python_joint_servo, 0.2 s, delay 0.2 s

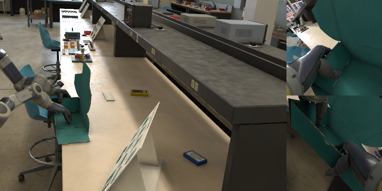R joints 71 60 -113 122 22 -59 51, 416 -155 890, 8 2 -100, 96 27 8, 87, tips 15 -3 125, 20 101 126, 3 98 122, -12 90 122, -28 91 109. L joints -6 37 -60 90 -20 -115 110, 477 14 917, 34 -4 -94, -57 -81 -17, 61, tips 17 -10 125, 21 -103 125, 4 -69 126, -12 -68 122, -27 -89 109. Torso joints 606. Base. Camera 278 -1758 1623, 33 88 -33, 94 -33 7
right.servo_j([1.239, 1.050, -1.978, 2.122, 0.378, -1.027, 0.889])
right.gripper.move(0.087)
right.move_thumb(0.015, -0.003, 0.125)
right.move_index(0.020, 0.101, 0.126)
right.move_middle(0.003, 0.098, 0.122)
right.move_ring(-0.012, 0.090, 0.122)
right.move_little(-0.028, 0.091, 0.109)
left.servo_j([-0.104, 0.637, -1.042, 1.578, -0.352, -2.000, 1.921])
left.gripper.move(0.061)
left.move_thumb(0.017, -0.010, 0.125)
left.move_index(0.021, -0.103, 0.125)
left.move_middle(0.004, -0.069, 0.126)
left.move_ring(-0.012, -0.068, 0.122)
left.move_little(-0.027, -0.089, 0.109)
torso.move(0.606)
base.move(0.000, 0.000, 0.000)

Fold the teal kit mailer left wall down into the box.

right.servo_j([1.201, 1.057, -1.972, 2.073, 0.456, -1.049, 0.872])
right.gripper.move(0.072)
right.move_thumb(0.015, -0.002, 0.125)
right.move_index(0.021, 0.100, 0.126)
right.move_middle(0.004, 0.091, 0.125)
right.move_little(-0.028, 0.093, 0.108)
left.servo_j([-0.079, 0.620, -1.034, 1.592, -0.352, -1.982, 1.928])
left.gripper.move(0.000)
left.move_thumb(0.018, -0.054, 0.113)
left.move_index(0.020, -0.077, 0.129)
left.move_middle(0.005, -0.053, 0.120)
left.move_ring(-0.012, -0.081, 0.122)
left.move_little(-0.028, -0.089, 0.109)
torso.move(0.605)
